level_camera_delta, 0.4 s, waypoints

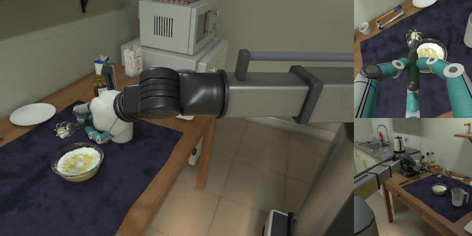R -188 335 467, -69 57 45, 72 63 30, 13, tips 0 -13 146, 13 7 146, -13 7 146. Camera 598, 3 56 83, 100 -5 0

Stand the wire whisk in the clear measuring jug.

R504501510499504500488t500511495i487493493m514492492
